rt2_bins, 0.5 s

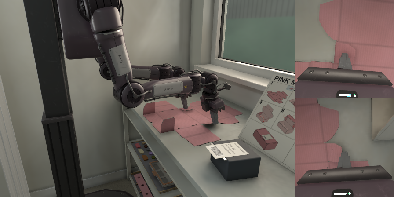R 554 -172 42, 26 0 -96, 3 -100 1, 0. L 548 93 22, 26 1 -97, 3 -100 0, 0. Base. Camera -40 -933 477, 31 89 -32, 94 -34 -3

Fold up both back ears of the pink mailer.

0 128 177 143 128 128 128 255 128 128 128 128 128 128 255 128 128 128
